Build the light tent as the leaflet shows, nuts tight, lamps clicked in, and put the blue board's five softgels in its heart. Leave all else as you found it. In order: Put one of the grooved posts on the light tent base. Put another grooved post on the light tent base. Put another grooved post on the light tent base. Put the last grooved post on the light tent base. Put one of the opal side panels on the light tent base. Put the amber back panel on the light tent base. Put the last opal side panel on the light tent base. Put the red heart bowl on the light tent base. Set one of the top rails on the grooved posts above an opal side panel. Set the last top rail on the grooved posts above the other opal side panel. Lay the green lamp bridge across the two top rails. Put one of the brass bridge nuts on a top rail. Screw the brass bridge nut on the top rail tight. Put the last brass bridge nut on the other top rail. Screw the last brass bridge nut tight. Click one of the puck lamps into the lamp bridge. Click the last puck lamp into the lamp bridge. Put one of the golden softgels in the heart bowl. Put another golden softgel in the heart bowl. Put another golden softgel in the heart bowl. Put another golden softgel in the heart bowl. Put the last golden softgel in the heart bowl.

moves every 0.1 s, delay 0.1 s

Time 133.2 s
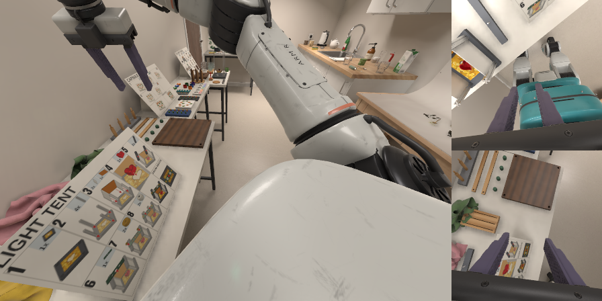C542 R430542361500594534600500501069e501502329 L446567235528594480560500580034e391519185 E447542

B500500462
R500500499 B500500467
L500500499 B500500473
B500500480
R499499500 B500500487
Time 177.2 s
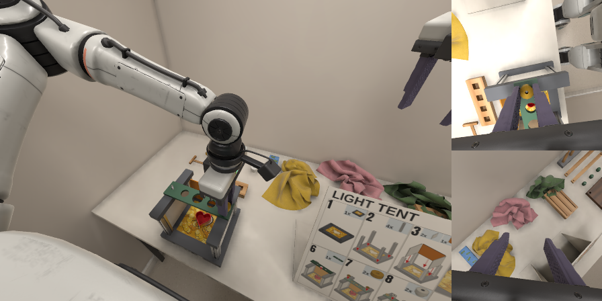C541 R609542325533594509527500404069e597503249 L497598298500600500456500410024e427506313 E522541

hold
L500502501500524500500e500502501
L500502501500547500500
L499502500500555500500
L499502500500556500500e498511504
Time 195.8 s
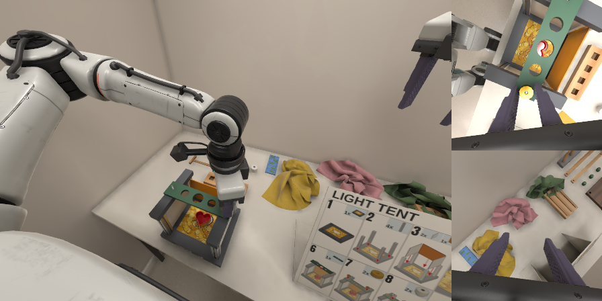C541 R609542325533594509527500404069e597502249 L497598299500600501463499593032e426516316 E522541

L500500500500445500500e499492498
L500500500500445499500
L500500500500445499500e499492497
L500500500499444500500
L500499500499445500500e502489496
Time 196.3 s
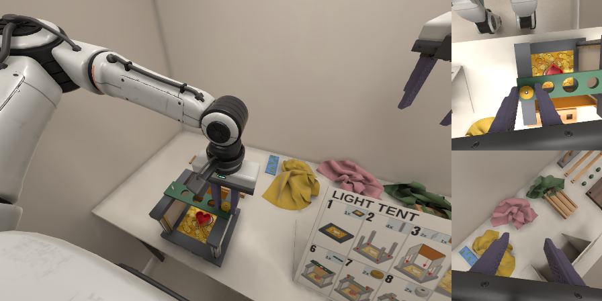C541 R609542325533594509527500404069e597503249 L497598299500600500401500513032e426512315 E522541

L500500500500445500500
L500500499500449500468
L500500500500468500500
hold
hold
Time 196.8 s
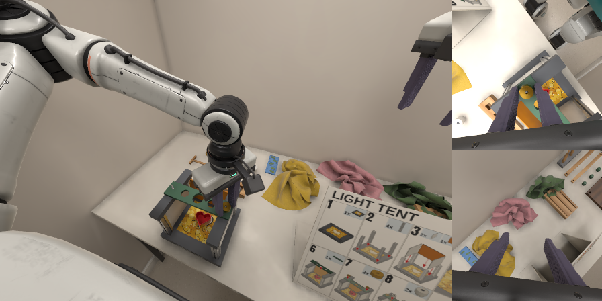C541 R609542325533594509527500404069e598503249 L497598299500600500422500437025e427508314 E522541

hold
hold
L500500500500504500500
L500500500500523500500
L500501500500544500500e498506502
L500501500500554500500
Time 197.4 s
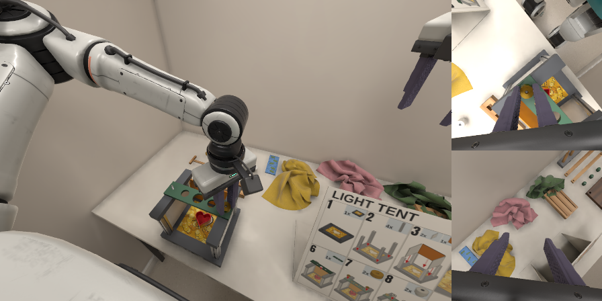C541 R610542325533594509527500404069e597503249 L497598299500600500409500458024e427510314 E522541

L500501500500555500500
L500501500500555500500e499508503
L500501500500555500500
L500501499500555500500
L499501500500555500500e500507502
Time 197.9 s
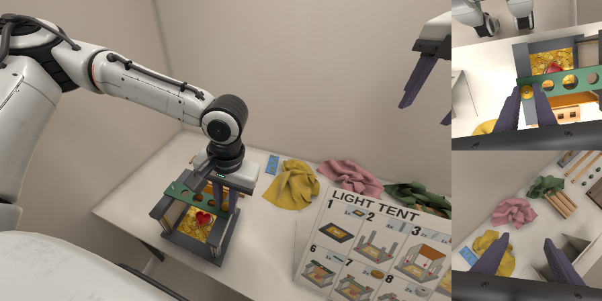C541 R609542325533594509527500404069e597502249 L497598299500600500419500558024e425515316 E522541

L499501500500555500500
L500501500500555500500
L500501500500556500500e501507502
L500501500500556501500
L500501500500555500500
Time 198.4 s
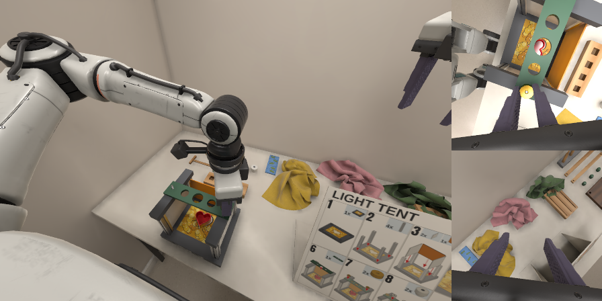C541 R609542325533594509527500404069e597503249 L497598299500600500511500599024e425519317 E522541

L500501500500555500500e500507502
L500501500500555500500
L500501500500555500500
L500501500500555500500e500505501
L500501500500555500500
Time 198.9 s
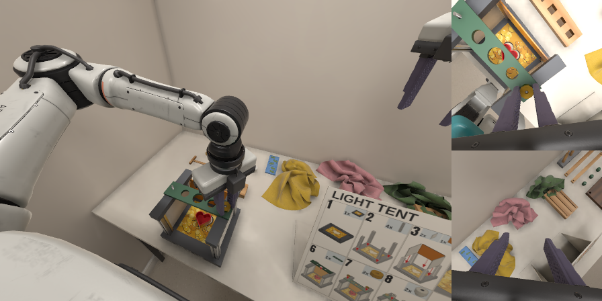C541 R609543325533594509527500404069e598503249 L497599298500600500592500540024e425523318 E522541

L500501500500555500500
L500501501500555500500e500505501
L500501501500556500500
L500501500500556500500
L500501500500555500500e499505501
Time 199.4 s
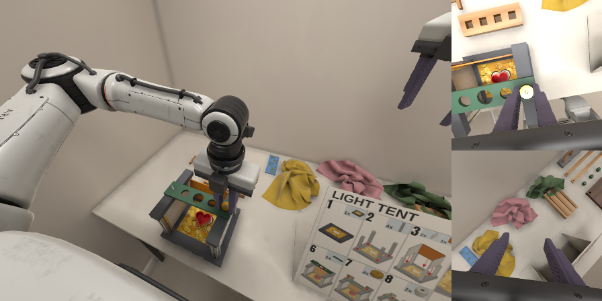C541 R609542325533594509527500404069e598503249 L497599299500600500579500439024e425526319 E522541

L500501500500555500500
L500500500500555500500
L500500500500551500510e499504501
L500500501500532500508
L500500500500511500500
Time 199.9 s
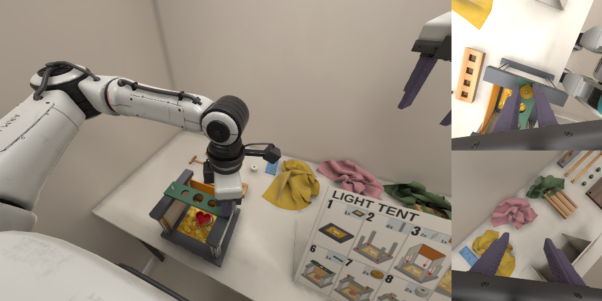C541 R609542325533594509527500404069e597503249 L497599298500600500494500400024e425528319 E522541

hold
hold
hold
hold
hold
L500500501500476500500
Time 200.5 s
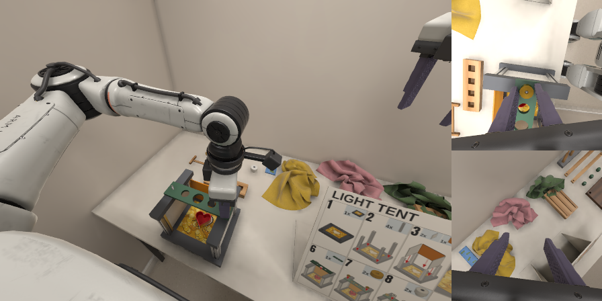C541 R609542325533594509527500404069e598503249 L497599298500600500490500401032e425528319 E522541

L500500501500452500500e499495499
L500500500500444500500
L501500499500443500500e500493499
L500500499500443500500
L500500500500443500500
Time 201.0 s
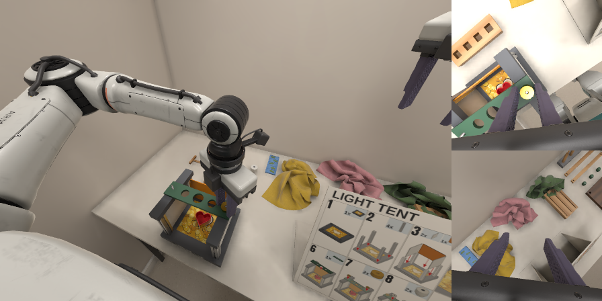C541 R609542325533594509527500404069e597502249 L497598298500600500579500439032e425525319 E522541

L500500500500443500500e499494499
L500500500500443500500
L500500500501443500500e502491498
L500500500500443500500
L500500500500443500500
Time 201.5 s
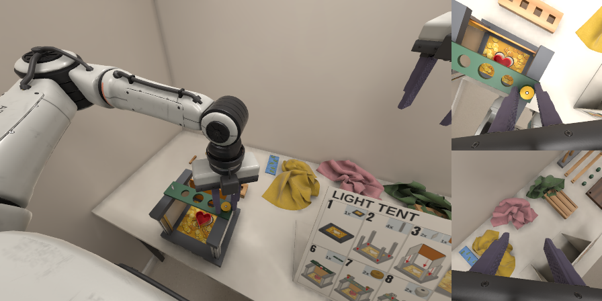C541 R609542325533594509527500404069e597503249 L497598298500600500591500542032e425522318 E522541

L500500500500443500500e500494499
L500500500500443500500
L500500500500443500500e501491498
L500500500500443500500
L500500500500443500500
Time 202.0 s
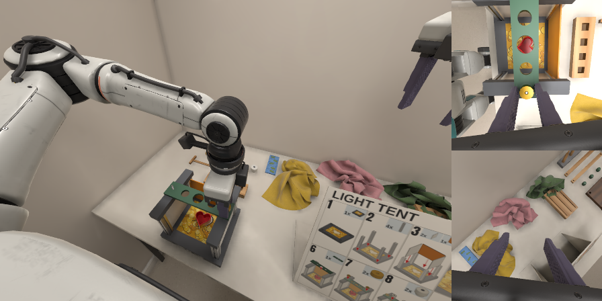C541 R609542325533594509527500404069e597503249 L497599298500600501494499600032e425518317 E522541

L500500500499443500500e500493498
L500500500499444500500
L500500500500444500500e501490497
L500500500500443500500
L500500500500443500500
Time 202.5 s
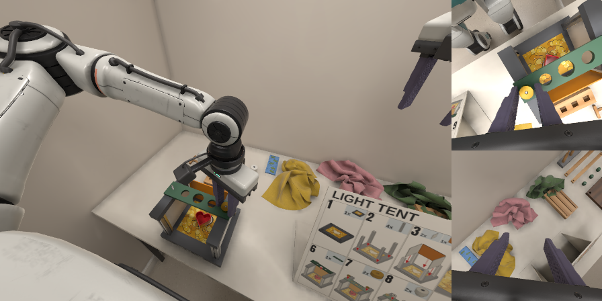C541 R609542325533594509527500404069e597503249 L497599299500600500414500550032e426514316 E522541

L500500500500447500468e501491497
L500500500500467500500
hold
hold
L500500500500500500500
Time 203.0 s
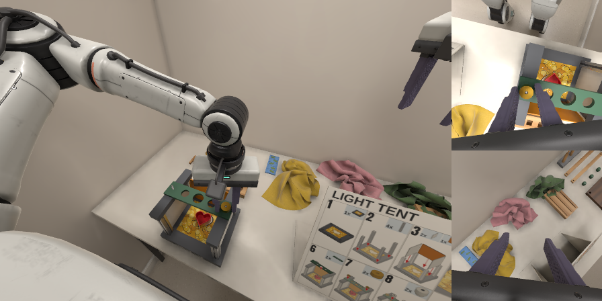C541 R609542325533594509527500404069e597503249 L497599298500600500400500502024e426511315 E522541

hold
L500500500500504500500
L500500500500522500500
L500500500500541500500
L500500500500550500500e499506502
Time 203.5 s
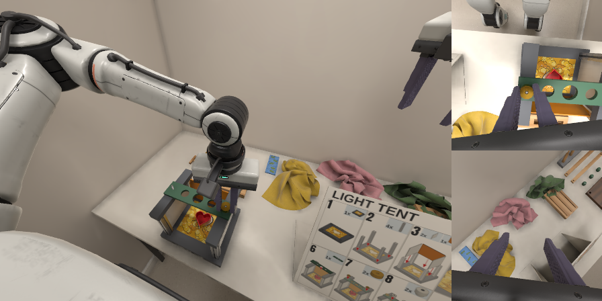C541 R609542325533594509527500404069e597503249 L497599298500600500406500534024e426514316 E522541

L500500500500552500500
L500500500500552500500
L500500500500552500500e499507502
L500501500500552500500
L500501500500552500500
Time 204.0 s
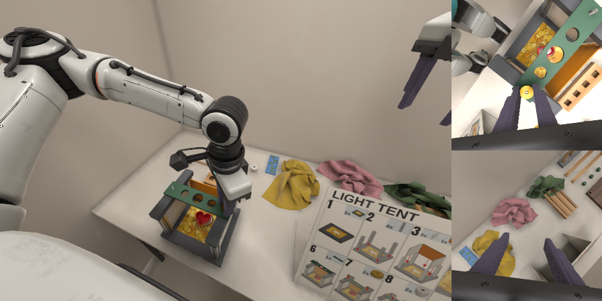C541 R609542325533594509527500404069e597503249 L497599299500600500477500597024e425517317 E522541

L499501500500552500500e501506501
L500501500500552500500
L500501500500552500500
L500501500500551500500e499507502
L500501500500551500500
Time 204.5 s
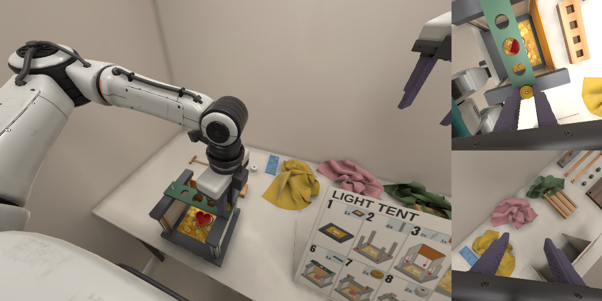C541 R609542325533594509527500404069e597503249 L497599298500600500569500572024e425521318 E522541

L500501500500552500500e500505501
L500501500500552500500
L500501500500552500500
L500501500500552500500e501504501
L500502501500549500500
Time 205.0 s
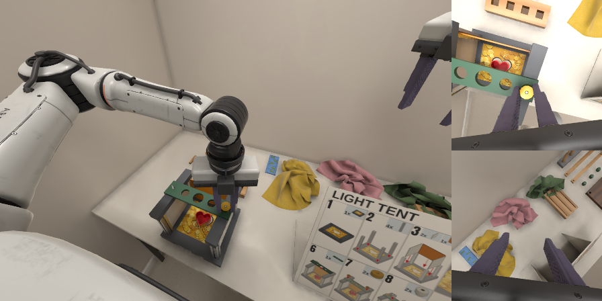C541 R609542325533594509527500404069e598503249 L497599298500600500598500483024e425524319 E522541

L500502500501531500500
L500502500501512500500
hold
hold
L500502500500517500500
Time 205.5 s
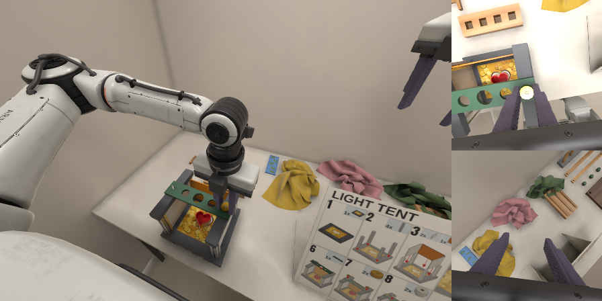C541 R609542325533594509527500404069e598503249 L497599299500600500591500458024e425525319 E522541

L500502500500530501500
L500501500499522501500
L500501500500509500500
hold
L499501500500501500500
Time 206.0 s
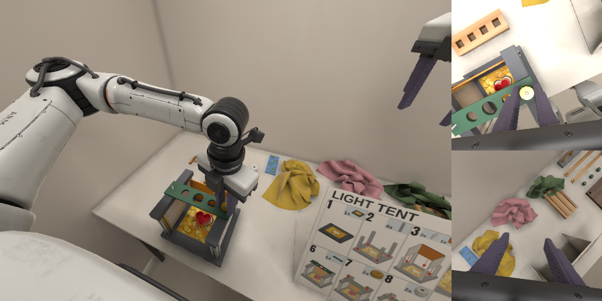C541 R609542325533594509527500404069e598503249 L497599299500600500575500433026e425526319 E522541

hold
L500501500500500500510
L500501499500500500509
hold
L500501500
hold
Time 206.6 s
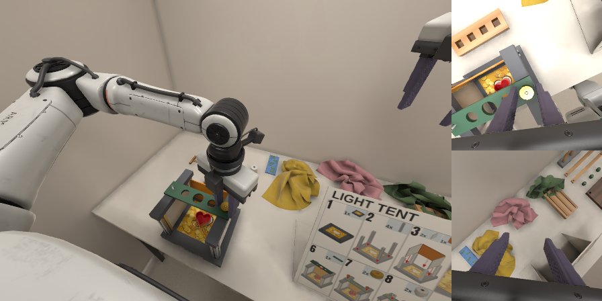C541 R609542325533594509527500404069e598503249 L497599298500600500575500433035e425527319 E522541

hold
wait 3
L500489500
L500476500e499484496
L500465500
L500460500
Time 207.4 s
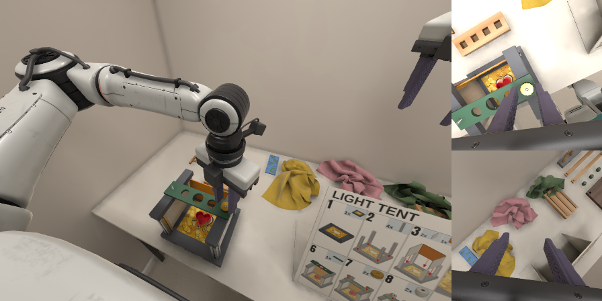C541 R610542325533594509527500404069e597502249 L497590299500600500575500433035e424521318 E522541

L500466500
L500478500
L500489500
hold
hold
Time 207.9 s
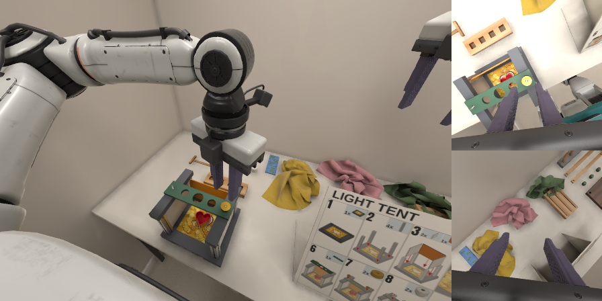C541 R609542325533594509527500404069e597502249 L497579298500600500575500433035e424516316 E522541

hold
B500500502
B500500508
B499500516
B499500525
R499500501 L499500500 B498500534
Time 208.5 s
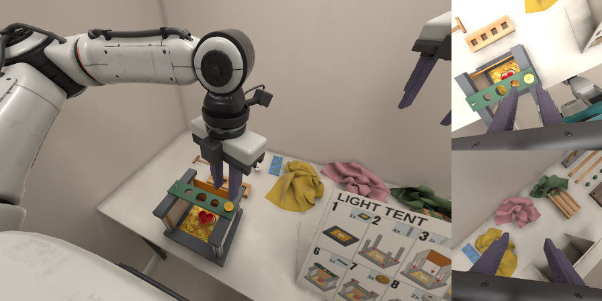C541 R609542325533594509527500404069e597502249 L497579299500600500575500433035e424516316 E522541

R499500501 L499500500 B498500543
B498500550
B498500556
R499500501 B497500561
L499500500 B497500567
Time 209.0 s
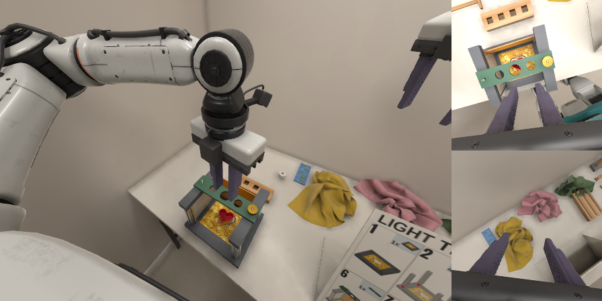C541 R609542326533594509527500404069e597502249 L497579298500600500575500433035e424516316 E522541

B497500572
B497499575
B496499578
B496500579
R499499500 B497500580
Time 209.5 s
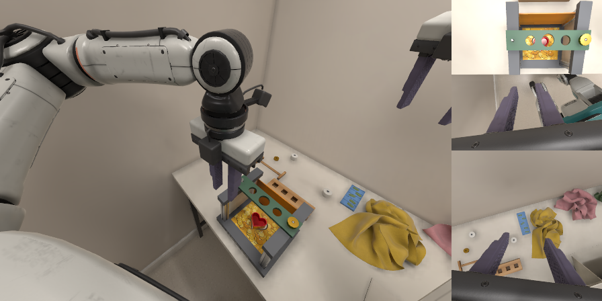C541 R609542326533594509527499404069e597503249 L496579298500600500575500433035e423516316 E522541

B497500580
B497500579
B496500576
B496500573
B497500569
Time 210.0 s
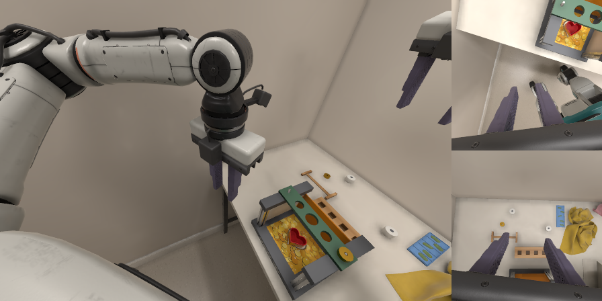C541 R609542326533594508527499404069e597502249 L497579298500600500575500433035e424516316 E522541

B498499564
R501501500 B498499558
B498500551
R501500499 B498500544
B498500537
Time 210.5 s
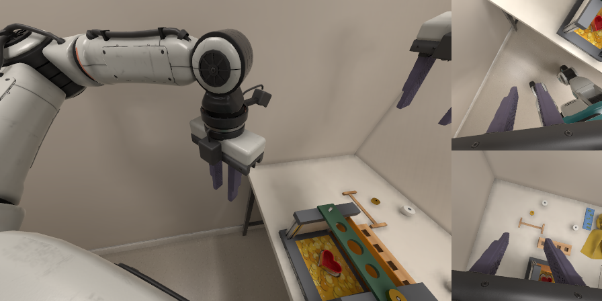C541 R609542326533594509527499404069e597503249 L497579298500600500575500433035e424516316 E522541

L501500500 B498500529
R501500499 B499500520
B500500511
R501500499 L501500500
hold
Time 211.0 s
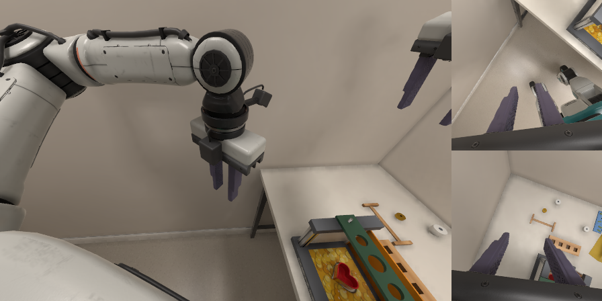C541 R609542325533594509527499404069e597502249 L497579298500600500575500433035e424516316 E522541

hold
hold
hold
E496500
E479501
E452503
